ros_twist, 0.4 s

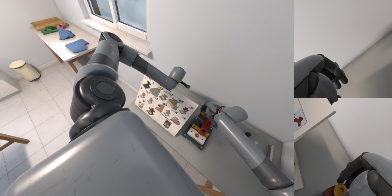R 586 36 930, 0 0 -100, 70 71 0, 25, tips 17 26 124, 25 67 125, 6 68 125, -13 40 66. L 577 321 975, -7 18 -98, -94 -34 1, 35, tips 16 -21 124, 26 -72 125, 6 -73 125, -13 -40 67. Base. Head 50 55. Camera 97 55 1533, 37 44 -82, 77 -64 0

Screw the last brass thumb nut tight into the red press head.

right_twist: {linear: {x: 0.000, y: 0.003, z: -0.003}, angular: {x: -0.01, y: 0.00, z: -0.94}}
right_gripper: {position: 0.005}
right_thumb: {thumb_x: 0.003, thumb_y: 0.040, thumb_z: -0.010}
right_index: {index_x: 0.000, index_y: -0.012, index_z: -0.005}
right_middle: {middle_x: 0.000, middle_y: -0.019, middle_z: -0.008}
right_ring: {ring_x: 0.000, ring_y: 0.000, ring_z: -0.006}
left_twist: {linear: {x: 0.000, y: 0.000, z: 0.000}, angular: {x: 0.00, y: 0.00, z: 0.00}}
left_gripper: {position: 0.034}
left_thumb: {thumb_x: 0.000, thumb_y: 0.000, thumb_z: 0.000}
left_index: {index_x: 0.000, index_y: 0.000, index_z: 0.000}
left_middle: {middle_x: 0.000, middle_y: 0.000, middle_z: 0.000}
left_ring: {ring_x: 0.000, ring_y: 0.000, ring_z: 0.000}
cmd_vel: {linear: {x: 0.000, y: 0.000}, angular: {z: 0.000}}
head: {pan: 0.00, tilt: 0.00}
